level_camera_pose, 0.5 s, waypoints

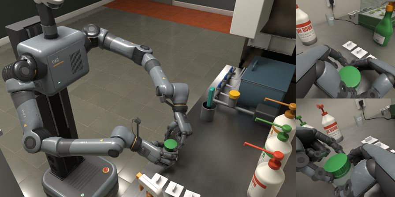R 91 836 738, 75 51 42, 50 -1 -87, 56, tips 17 11 124, 27 83 125, 6 83 124, -15 79 121. L 102 794 743, -43 86 -27, -61 -6 79, 32, tips 16 -12 123, 26 -77 125, 6 -45 63, -14 -43 57. Camera 883, 0 60 80, 100 0 0
R523709435575551542550499413056t500500500i500500500m500500500r500500500 L525699436457586473439494579032t500500500i500500500m500500500r500500500

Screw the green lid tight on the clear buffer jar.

R523709434575551543550499413041t503534492i499482497m500489498r500497499 L525699436469586460416494554037t500504500i500496500m500501500r500501501
